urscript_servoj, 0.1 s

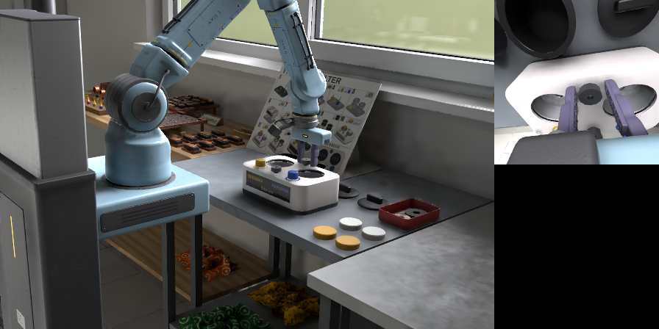R joints 8 40 -1 116 -5 27 -21, 510 -67 95, 0 1 -100, 6 -100 -1, 34. Torso joints 511. Base. Camera -598 -1191 556, 61 74 -29, 78 -63 2
servoj([0.1438, 0.6984, -0.0091, 2.0323, -0.0870, 0.4727, -0.3618])
rq_move(135)
set_torso([0.511])
set_base([0.000, 0.000, 0.0000])

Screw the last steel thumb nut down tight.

servoj([0.2402, 0.6908, 0.1080, 2.0609, -0.2834, 0.4520, -0.6913])
